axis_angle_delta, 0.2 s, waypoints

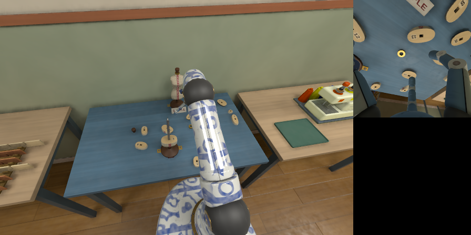R 645 -61 114, 0 -12 -99, 7 -99 12, 123, tips 0 -111 127, 42 24 147, -42 24 147. Base. Camera 17 139 803, 65 -10 -76, -15 -99 0

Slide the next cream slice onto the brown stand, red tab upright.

position: 1.9 -9.4 -2.8; rotation: 0.98 -0.03 0.19 2.6; gripper: 12.3; thumb: 0.0 0.0 0.0; index: 0.1 0.0 0.0; middle: 0.0 0.0 0.0
base: 0.0 0.0 0.0
